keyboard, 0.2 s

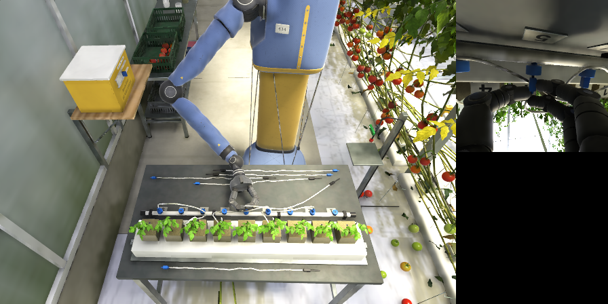R 42 1195 647, 17 12 -98, 99 1 17, 0, tips 0 -13 157, 15 14 159, -15 3 158. Base. Camera 2056, -3 77 64, 100 4 0

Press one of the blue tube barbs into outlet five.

> thumb 0 5 -4 index 0 -5 -2 middle 0 -4 -3
